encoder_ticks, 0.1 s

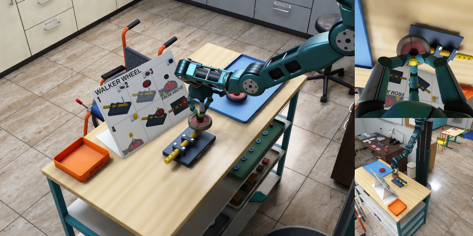R joints 7 41 47 -37 -105 -69, 549 -124 139, 0 0 -100, 55 84 -1, 13, tips 0 -15 152, 12 7 152, -13 8 152. Torso joints 812. Base. Camera 136 1105 1201, 29 -71 -64, -93 -37 -2
2130,2516,2587,1626,851,1266,13,0,-15,152,12,7,152,-13,8,152,812,0,0,2048

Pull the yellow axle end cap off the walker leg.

2131,2515,2594,1624,848,1262,0,0,2,143,-9,-5,138,11,-6,136,812,0,0,2048
